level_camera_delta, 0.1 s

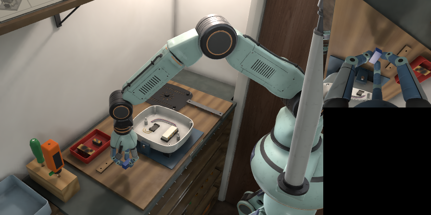R -131 811 735, -1 100 0, -83 -1 56, 20, tips 0 -20 151, 14 10 149, -15 9 150. Base. Camera 892, 0 61 79, 100 0 0

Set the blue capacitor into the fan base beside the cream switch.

R500496500500500500485t500507497i496495498m503495498
